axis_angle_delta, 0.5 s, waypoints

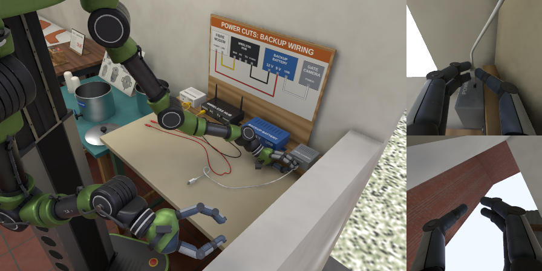R 531 -202 324, 93 35 -8, -26 81 53, 22, tips 0 -20 146, 12 19 147, -12 19 147. L 721 351 56, 91 -40 7, 14 13 -98, 4, tips 0 9 145, 12 -14 146, -12 -11 147. Base. Camera 593 -575 865, -20 77 -61, 96 27 2

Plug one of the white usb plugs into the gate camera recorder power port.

right gripper: 2.2; thumb: 0.0 0.0 0.0; index: 0.0 -0.1 0.0; middle: 0.0 -0.1 0.0
left position: 0.3 0.6 0.0; rotation: -0.91 0.36 -0.20 0.6; gripper: 0.0; thumb: 0.0 -1.0 -0.4; index: 0.0 0.7 -0.2; middle: 0.0 1.0 -0.4
base: 0.0 0.0 0.0
